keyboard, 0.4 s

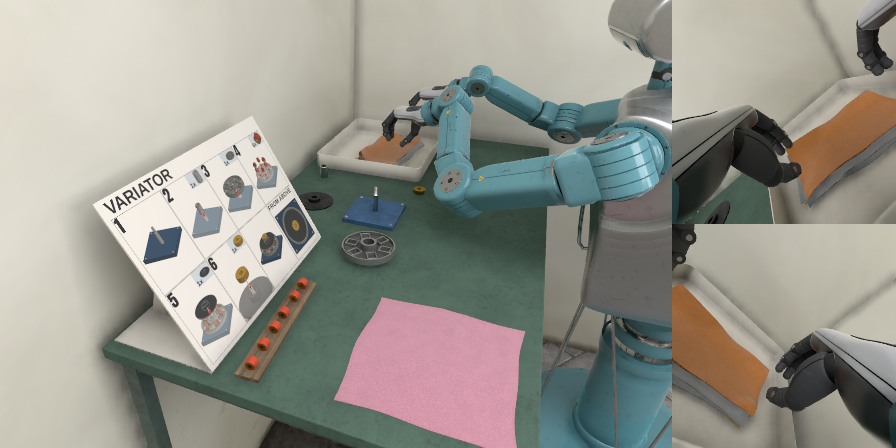R 260 469 1463, -29 92 28, -79 -40 47, 25, tips 15 27 124, 21 66 125, 4 66 125. L 172 470 1283, -25 91 32, 79 38 -49, 24, tips 15 -27 124, 21 -67 125, 4 -66 125. Base. Camera 565, 0 50 86, 100 0 0

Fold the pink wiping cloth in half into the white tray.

R> d15 r17 s8 k1 l3 L> d10 r18 s6 k1 l2
